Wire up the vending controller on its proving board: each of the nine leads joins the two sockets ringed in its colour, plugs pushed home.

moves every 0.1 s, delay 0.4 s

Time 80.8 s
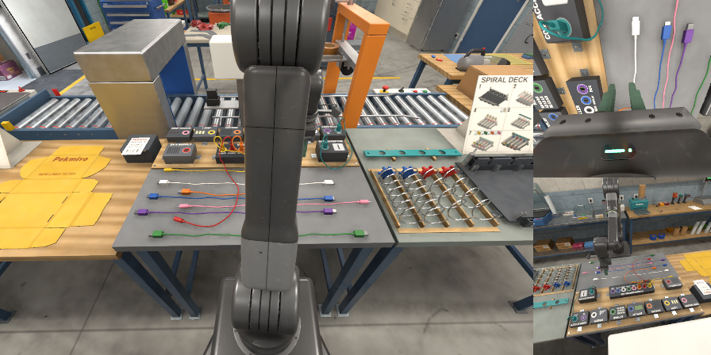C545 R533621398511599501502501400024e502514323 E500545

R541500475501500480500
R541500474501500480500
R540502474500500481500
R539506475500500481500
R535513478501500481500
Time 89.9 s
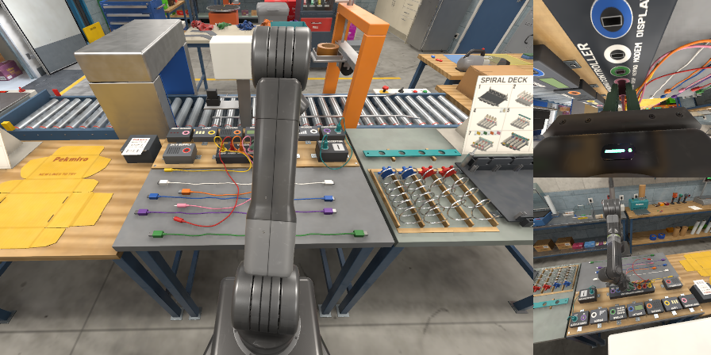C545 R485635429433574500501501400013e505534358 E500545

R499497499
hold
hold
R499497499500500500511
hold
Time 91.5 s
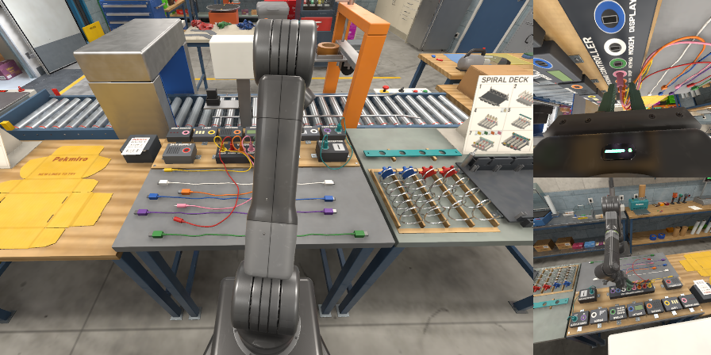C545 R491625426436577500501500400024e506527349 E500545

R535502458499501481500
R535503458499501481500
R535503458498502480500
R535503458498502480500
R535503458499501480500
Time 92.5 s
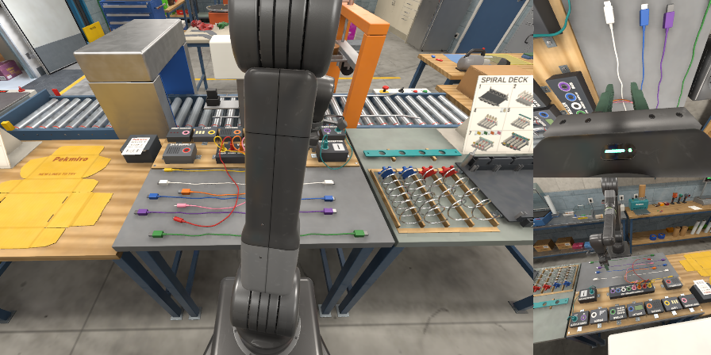C545 R529621385497600498494498400031e502510313 E500545

R535500457498502480500
R535502458499501480500
R534505459499501480500
R531512462499502482500
R527523467499501484500
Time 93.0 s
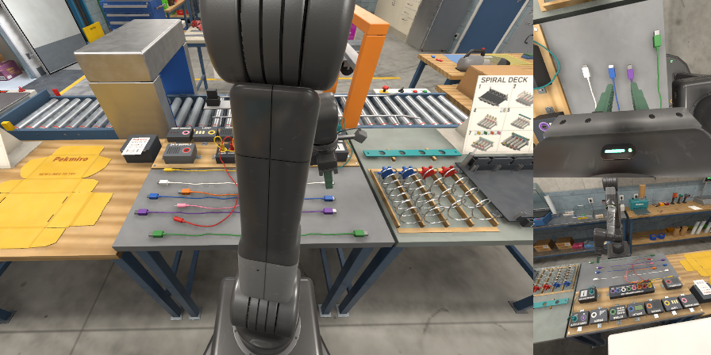C545 R549622362533594495490498400031e500508299 E500545

R519529476499500489500
R509531487499500494500
R504525494
R501517498500500499500
R499509499
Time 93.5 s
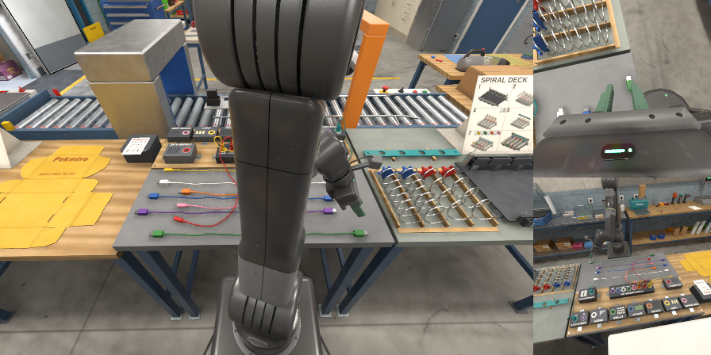C545 R565629342561579492488500401031e505509303 E500545

R499503499
hold
hold
R500500500
hold
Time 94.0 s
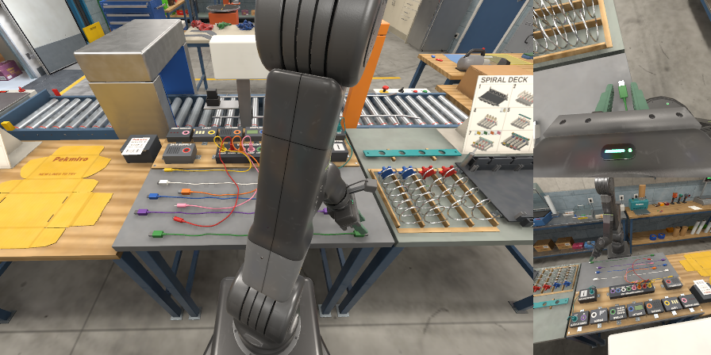C545 R567639339564576492488500401031e511511313 E500545

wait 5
R500505500
R499511500
R499516500500501500500
R499518500
R499514500
R499508499
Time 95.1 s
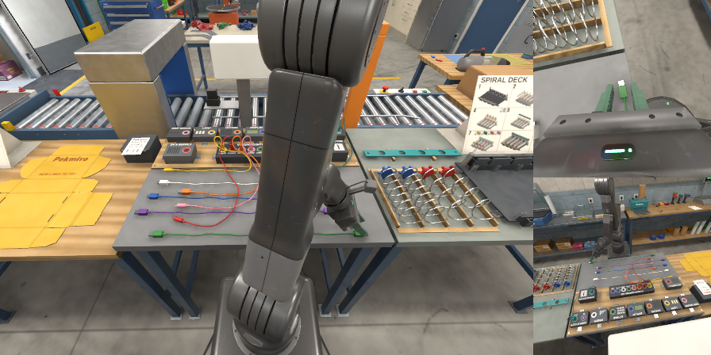C545 R567640339564576492488500401031e513512316 E500545

R499503499
R500501500
hold
hold
R499499500500500500469
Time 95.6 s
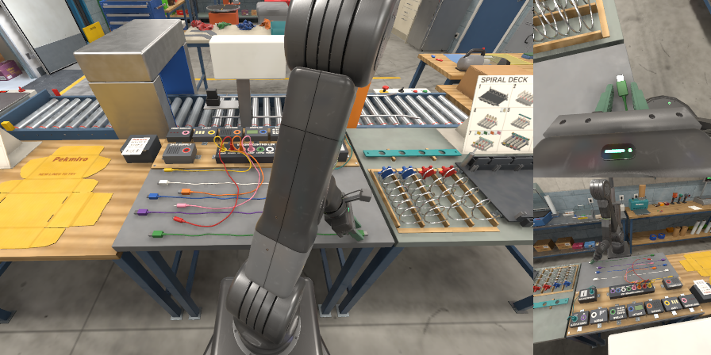C545 R567647339564576491487500401031e519516323 E500545

hold
hold
R500500499
hold
hold
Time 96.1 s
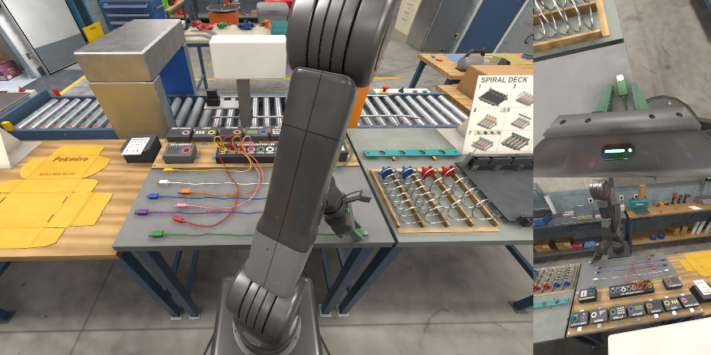C545 R567647339564577491487500401031e519516323 E500545

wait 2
R498494501
R497486502500500501500
R494475505500500503500
R490467508500500506500
R483467512501499509500
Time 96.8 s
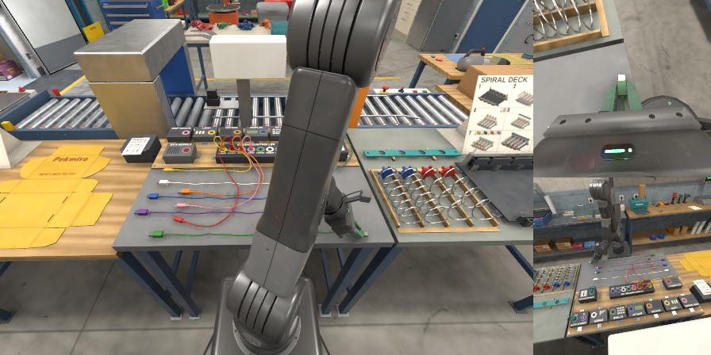C545 R566647339564577491487500401017e518515322 E500545

R478470514501499513500
R473475519500499516500
R467480523500499518500
R464487527500499519500
R462492528501499519500
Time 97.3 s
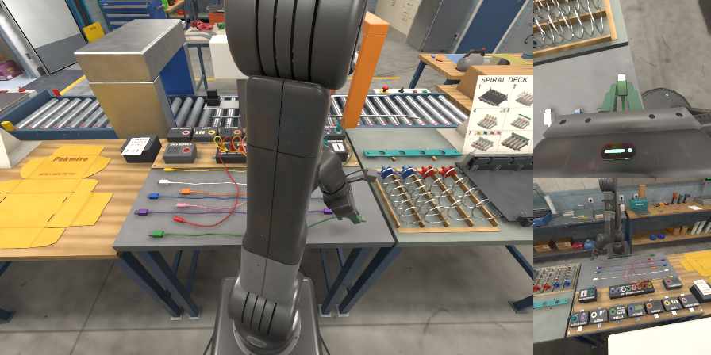C545 R560631345552585494488500401017e503508301 E500545

R462495529501499518500
R462495528500499518500
R462496528500499519500
R462495529501499519500
R462495529501499519500
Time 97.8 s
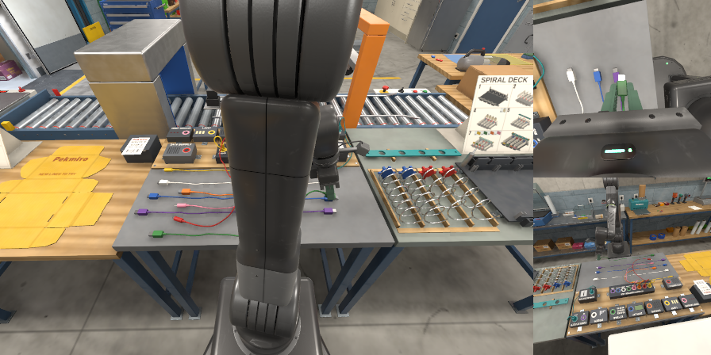C545 R540623360521598496491498400017e500508297 E500545

R463495528501500519500
R464495530500500519500
R466495532500499518500
R469496534501499518500
R473496536501500519500
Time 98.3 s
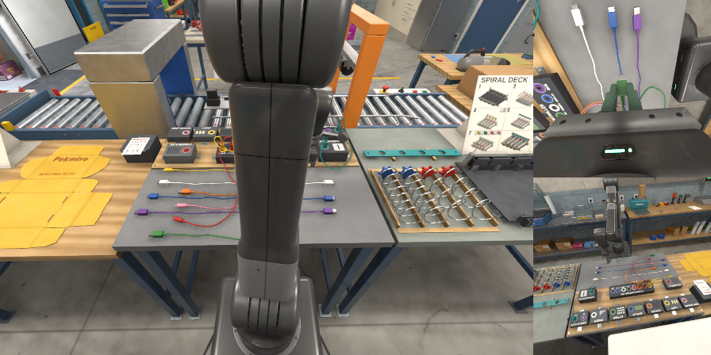C545 R519620376487599498495498400017e500509305 E500545

R478497539500500519500
R481498541500499518500
R485498542501499518500
R489498542501500518500
R491502542500500517500
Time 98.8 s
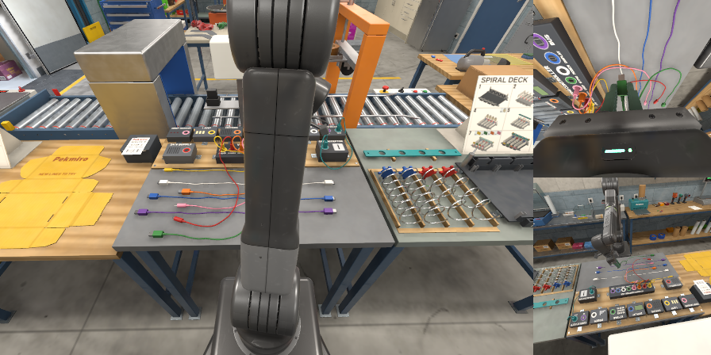C545 R503617396454589499498498400017e504513323 E500545

R492507541500500515500
R494514535501500511500
R496520527501500507500
R497521518500500504500
R498520509
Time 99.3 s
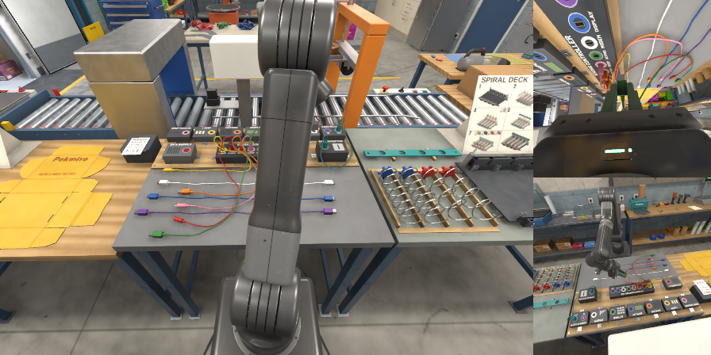C545 R496617419428570499501499400017e510526345 E500545

R499516503
R500510500
R500504499
hold
hold
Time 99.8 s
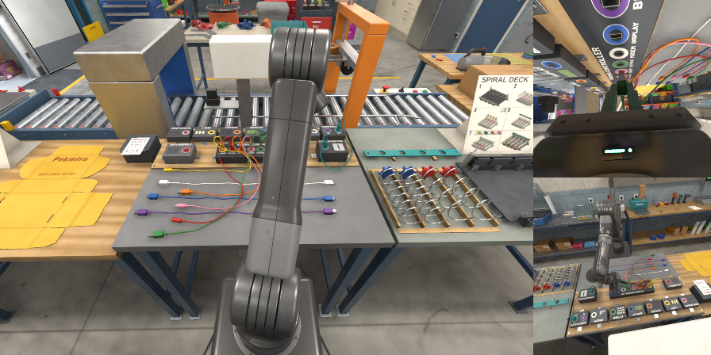C545 R494628428423564499501500400017e513535357 E500545

hold
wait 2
R498503499501500498500
R497507499
R497508498500500498500
R498508498
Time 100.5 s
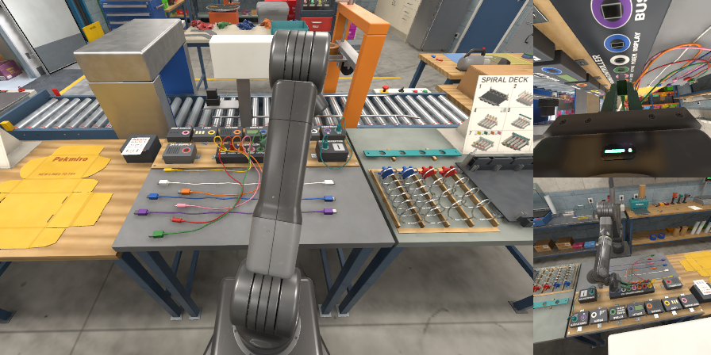C545 R494629428423564499501500400017e513535358 E500545

R498509499
R500512499
R499514499
R499515499
R499512499
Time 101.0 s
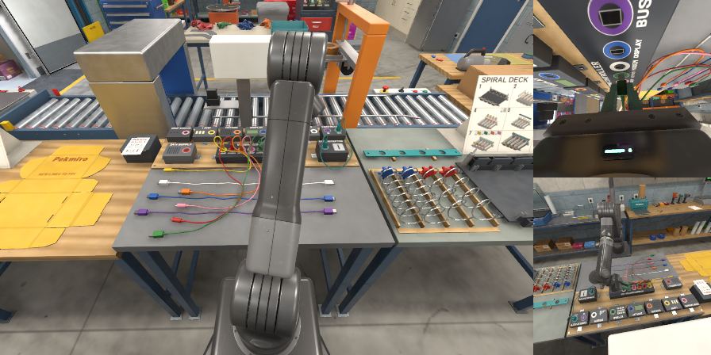C545 R493633428425566500501500400017e512536359 E500545

hold
hold
R499504499500500498500
R499499499500500500500
R499497499
hold
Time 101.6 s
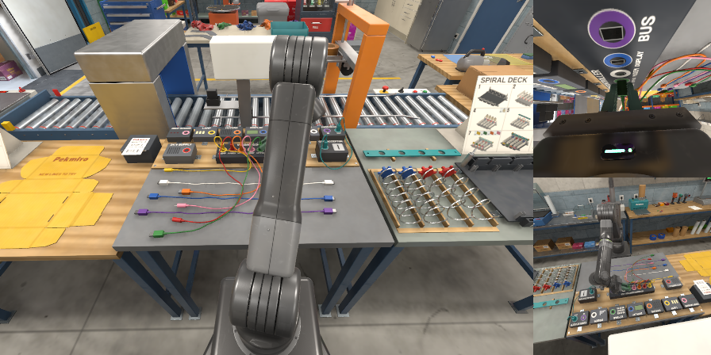C545 R493635429424564500501501400017e513538361 E500545

hold
R499497499500500500511
hold
hold
hold
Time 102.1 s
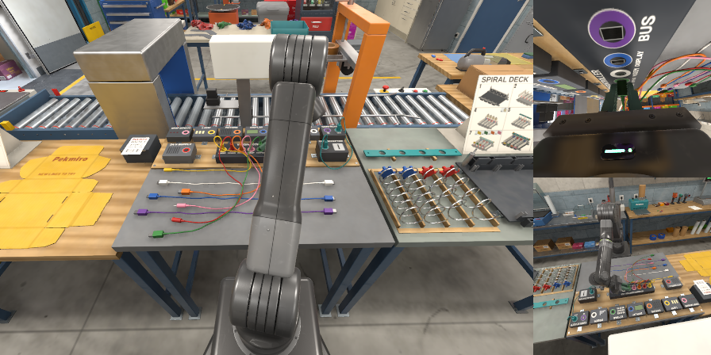C545 R493635428424565500501500400017e513537360 E500545

hold
hold
R502498499
R505492499
R509486498501500499500
R512482497500500497500
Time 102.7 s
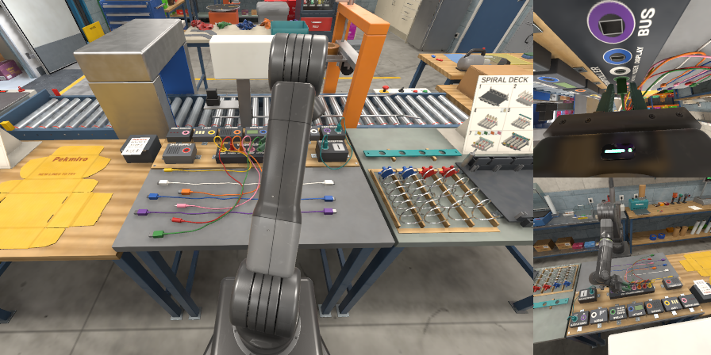C545 R493634428424565499501501400028e513537360 E500545

R515482496500500493500
R518484495500500488500
R519486492500500484500
R520488491501500482500
R521491489500500481500
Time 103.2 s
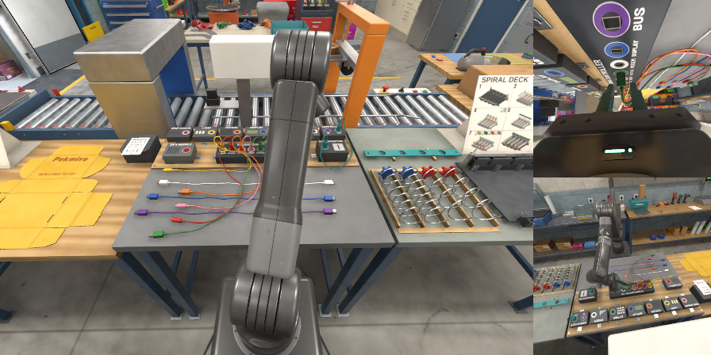C545 R498628428426567500501500400028e513533355 E500545

R522493487500501480500
R523495486500500480500
R523496485500500481500
R523499484500500481500
R523500483500500481500
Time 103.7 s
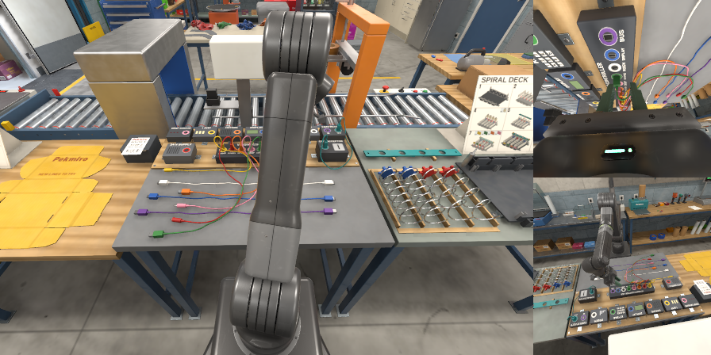C545 R509622423451587500501500400028e508525345 E500545

R522501483500500481500
R522501483500500480500
R522501483500501480500
R522501483500501481500
R523501483500500481500
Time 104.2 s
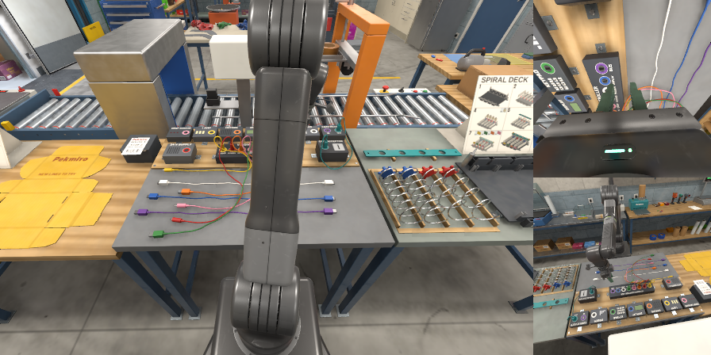C545 R522621415485599500500500400028e504519336 E500545

R523500482500500481500
R522500482500500481500
R522501483501500481500
R521504483501500480500
R521506484500500480500
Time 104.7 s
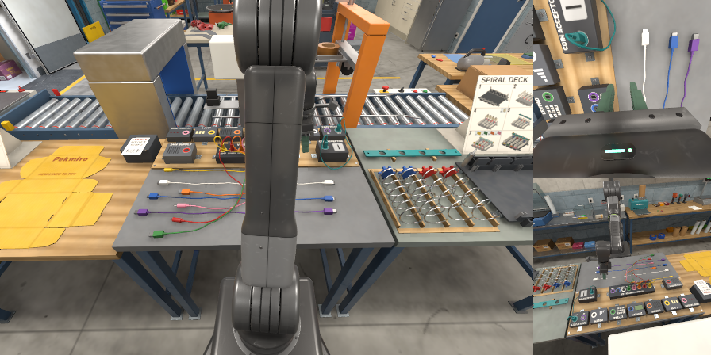C545 R535622406521598499500499400028e501516330 E500545

R520508485500501481500
R518510486500501481500
R516513488500500482500
R513516490500500484500
R509519493500500489500
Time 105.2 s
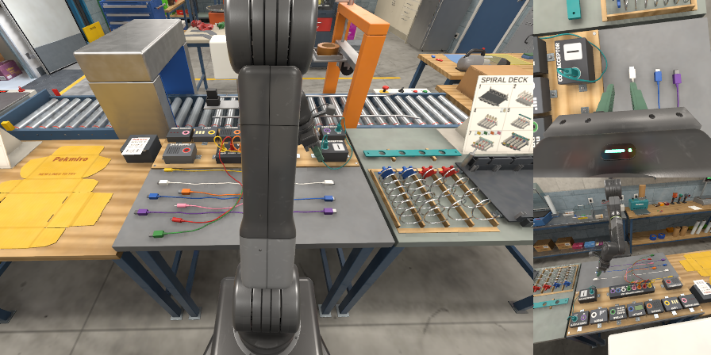C545 R547624397555583499499500400028e500516330 E500545

R506521495500500494500
R504519496
R501514498
R500508498
hold
